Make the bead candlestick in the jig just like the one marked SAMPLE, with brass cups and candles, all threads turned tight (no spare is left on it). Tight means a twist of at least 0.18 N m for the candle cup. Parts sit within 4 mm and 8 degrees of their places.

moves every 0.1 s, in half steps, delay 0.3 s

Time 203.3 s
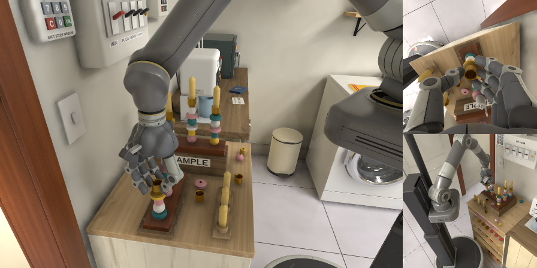C529 R474607380500600500414500551026t500476676i530519678m500525679r470518677e544468390

Rt500496500i500505500m500504500r500505500
Rt500494500i500507500m500503499r500507501
Rm500501499r500507501
Rt500497500
hold
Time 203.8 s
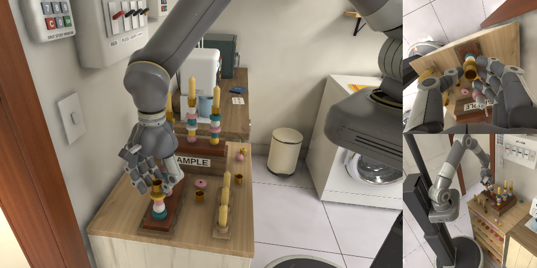C529 R474607380500600500414500551034t500472676i530524678m500529679r470523677e543468390

R500500500500496500500i500501500
R501498502500470500500
R501498502500440500500
R501500502500416500500
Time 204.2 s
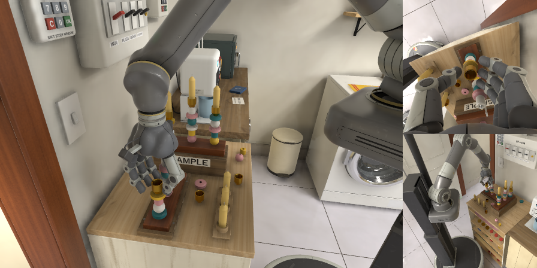C529 R474607380500600500413500550036t500469676i530528678m500529678r470528678e543468390

R501500502500400500500
R501500502499396498500
R501498502499394498500
R499498503500394500500
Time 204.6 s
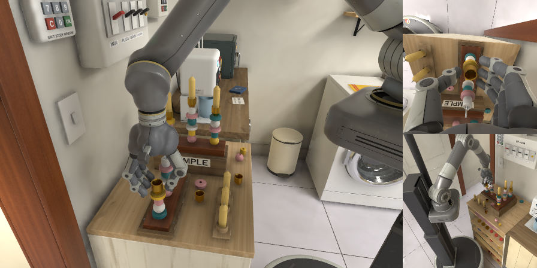C529 R474607380500600500400500491036t500469676i530528678m500529678r470528678e543468397

R499498503500394500500
R498500501500394500500
R498500501500394500500
R498500501500392500500
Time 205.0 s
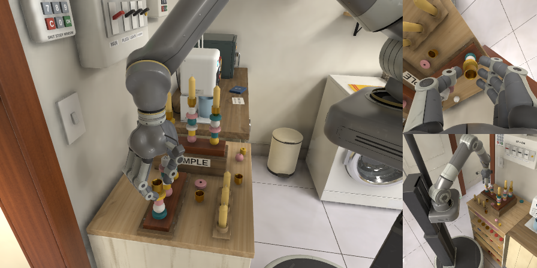C529 R474606381500600500448500415036t500469676i530528678m500529678r470528678e542470405

R498500501500394500500
R497500499500396500500
R499500498500398500500
R499500498500400500500
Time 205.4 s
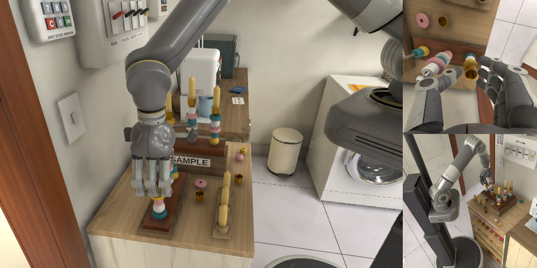C529 R474606381500600500519500402036t500469676i530528678m500529678r470528678e541473413

R499500498499400498500
R500500500500410500500
R500500500500426500500
R501500497500454500500
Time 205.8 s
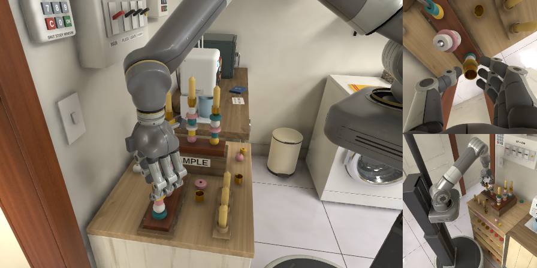C529 R473606381500600500583500444036t500469676i530528678m500529678r470528678e541476419

R500500500500484500500
hold
hold
Rt500503500i500498500m500497500r500498500
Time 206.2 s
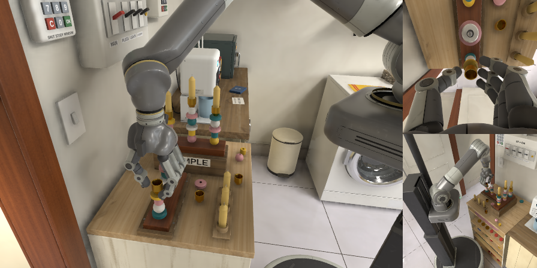C529 R473607380500600500598500478036t500469676i530528678m500529678r470528678e540478421

Rt500505500i500496500m500495500r500496500
Rt500505500m500495500
Rt500505500i500496500m500495500r500496500
Rt500504500i500496501m500499500r500496501
Rt500501500i500501500m500499499r500501500
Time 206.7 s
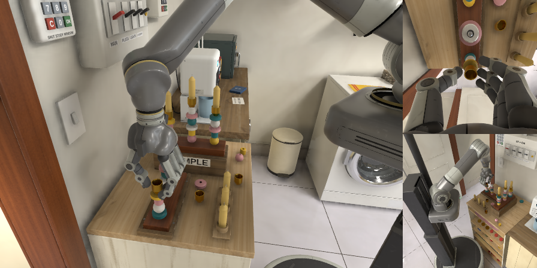C529 R473607380500600500598500478029t500474676i530525678m500525678r470525678e540478421

Rt500503499i500500499m500497499r500500499
Rt500506498i500499499m500494499r500498499
Rt500509497i500497499m500493498r500496499
R500498500500524500500t500508497
R500498500500554500500t500508497i500497499m500492497r500497499
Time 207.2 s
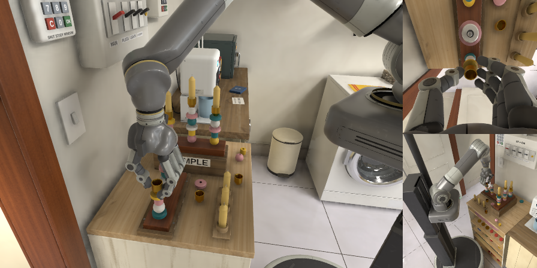C529 R473607380500600500598500478026t500476676i530523677m500525678r470523677e540478421

R501500502500578500500i500497500m500492498
R503498501500594500500
R503498501500600500500r500499500
R503498501501602502500m500491498
